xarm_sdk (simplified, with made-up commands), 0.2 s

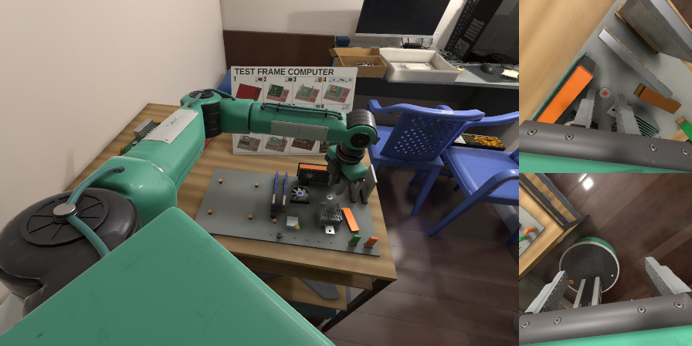R 442 -237 283, 0 0 -100, 0 -100 0, 110. L 587 151 55, 0 1 -100, -47 -88 -1, 28. Base. Head 40 47. Camera 116 50 576, 52 44 -73, 64 -77 0
right.set_servo_cartesian([441.6, -236.7, 283.2, -179.9, 0.1, 0.0])
right.set_gripper_position(850)
left.set_servo_cartesian([587.1, 150.7, 55.1, -179.7, 0.3, -28.2])
left.set_gripper_position(216)
base.move(0.0, 0.0, 0.0)
head.move(39.9, 47.1)

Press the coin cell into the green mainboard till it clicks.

right.set_servo_cartesian([441.4, -236.5, 283.3, -180.0, 0.1, 0.0])
left.set_servo_cartesian([587.2, 152.2, 54.2, -179.7, 0.3, -28.2])
base.move(0.0, 0.1, 0.0)
